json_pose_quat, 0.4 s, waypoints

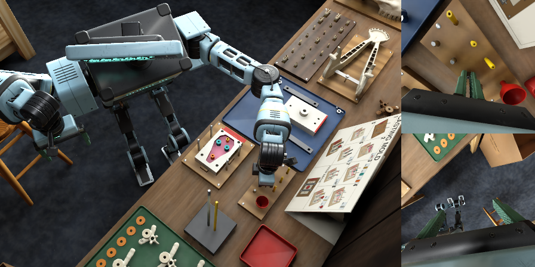R 380 -323 279, 0 0 -100, 0 -100 0, 110. L 661 225 34, -1 0 -100, 86 -52 -1, 9. Base. Camera 1021 -187 1201, -47 22 -85, 45 89 -1
{"right": {"position": [0.380, -0.323, 0.279], "rotation": [0.000, 1.000, 0.000, 0.001], "gripper": 0.110}, "left": {"position": [0.661, 0.225, 0.034], "rotation": [0.004, -0.871, -0.492, 0.002], "gripper": 0.009}, "base": [0.000, 0.000, 0.000]}

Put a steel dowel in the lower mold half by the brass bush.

{"left": {"position": [0.550, 0.225, 0.127], "rotation": [0.000, -0.871, -0.491, 0.003], "gripper": 0.000}}
